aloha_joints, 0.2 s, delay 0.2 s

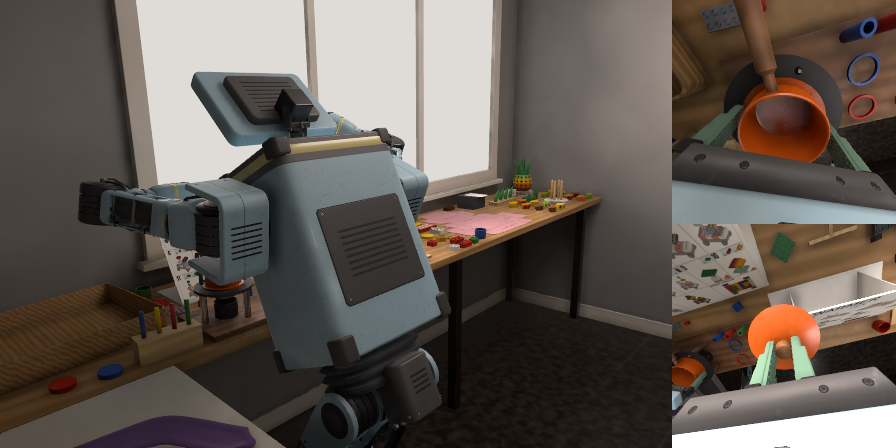R joints 136 53 -89 86 -78 109 -142, 518 -355 342, 0 0 -100, -4 -100 0, 21. L joints 122 25 -102 117 93 -79 63, 395 65 132, -1 0 -100, -47 -88 1, 109. Torso joints 428. Base. Camera -827 743 584, 72 -66 -22, -68 -73 -4
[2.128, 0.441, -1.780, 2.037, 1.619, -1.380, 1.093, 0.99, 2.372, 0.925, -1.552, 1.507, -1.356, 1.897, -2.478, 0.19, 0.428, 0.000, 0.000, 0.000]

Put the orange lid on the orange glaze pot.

[2.204, 0.464, -1.697, 2.042, 1.731, -1.456, 1.103, 0.99, 2.344, 0.890, -1.530, 1.629, -1.326, 1.861, -2.355, 0.15, 0.428, 0.000, 0.000, 0.000]
